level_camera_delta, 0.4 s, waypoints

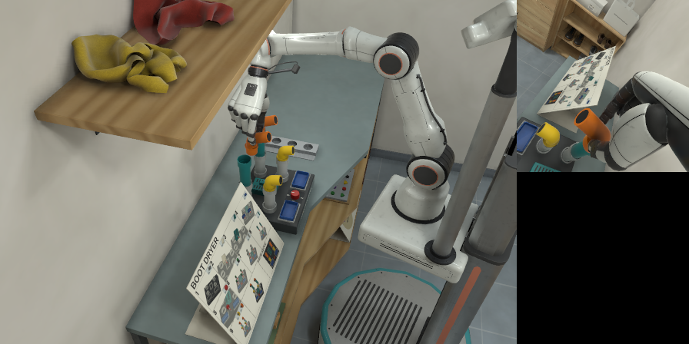R -27 918 1184, 0 100 0, -39 0 -92, 15, tips 22 41 176, 22 92 177, 9 64 89, -15 60 80, -31 59 73. Base. Camera 1283, -1 67 74, 100 2 0

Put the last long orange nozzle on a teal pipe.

R473512490500490500485t503526492i504475492m500499500r500500500l501500501 B500500500
